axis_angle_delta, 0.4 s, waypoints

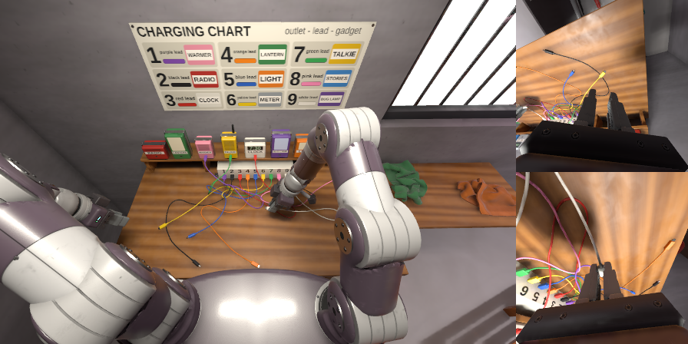R 404 -56 910, -2 36 -93, -99 9 5, 12. L 301 418 1026, 25 -20 -95, 49 87 -5, 24. Base. Head 0 52. Camera 17 1 1621, 61 0 -79, 0 -100 0

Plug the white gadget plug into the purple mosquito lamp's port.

right position: 3.3 -0.9 2.6; rotation: 0.00 -0.03 -1.00 21.3; gripper: 0.0
left position: 0.0 0.0 0.0
